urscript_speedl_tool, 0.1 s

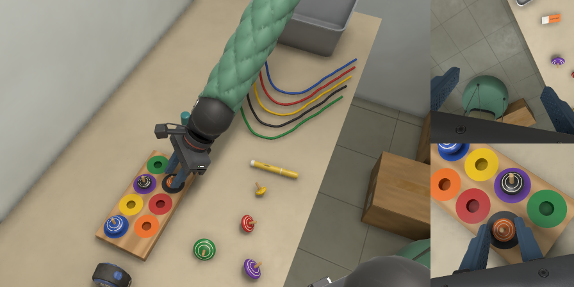R -109 796 487, -47 86 -19, -39 0 92, 34. L 143 546 77, 0 100 0, -39 0 92, 110. Camera 849, -1 81 59, 100 1 0

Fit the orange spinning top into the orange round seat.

speedl(in_tool([-0.003, 0.001, -0.001, 0.00, 0.00, 0.00]), a=5) # right
rq_move(255) # right
speedl(in_tool([0.000, 0.000, 0.000, 0.00, 0.00, 0.00]), a=5) # left
rq_move(0) # left
